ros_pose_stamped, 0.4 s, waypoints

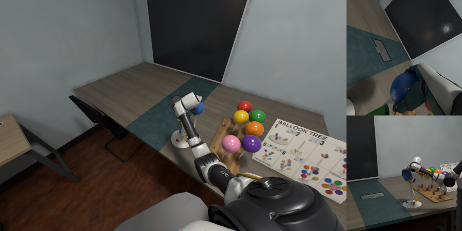R 562 -427 240, 3 -35 -93, 82 -53 23, 83, tips 15 -2 125, 21 97 126, 4 96 126, -12 94 122, -28 94 107. Base. Camera 74 -39 750, 66 -30 -69, -42 -91 0
pose: {position: {x: 0.5621, y: -0.4272, z: 0.2398}, orientation: {x: 0.871, y: 0.456, z: -0.068, w: 0.168}}
gripper: {position: 0.0830}
thumb: {thumb_x: 0.0147, thumb_y: -0.0016, thumb_z: 0.1246}
index: {index_x: 0.0210, index_y: 0.0972, index_z: 0.1261}
middle: {middle_x: 0.0042, middle_y: 0.0957, middle_z: 0.1255}
ring: {ring_x: -0.0123, ring_y: 0.0945, ring_z: 0.1216}
little: {little_x: -0.0278, little_y: 0.0943, little_z: 0.1072}
base: {forward: 0.0000, left: 0.0000, turn_left: 0.000}

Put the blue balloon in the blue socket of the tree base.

pose: {position: {x: 0.6758, y: -0.3345, z: 0.2425}, orientation: {x: 0.753, y: 0.649, z: -0.041, w: 0.099}}
gripper: {position: 0.0791}
thumb: {thumb_x: 0.0147, thumb_y: 0.0015, thumb_z: 0.1250}
index: {index_x: 0.0209, index_y: 0.0957, index_z: 0.1265}
middle: {middle_x: 0.0042, middle_y: 0.0952, middle_z: 0.1256}
ring: {ring_x: -0.0123, ring_y: 0.0933, ring_z: 0.1217}
little: {little_x: -0.0277, little_y: 0.0952, little_z: 0.1069}
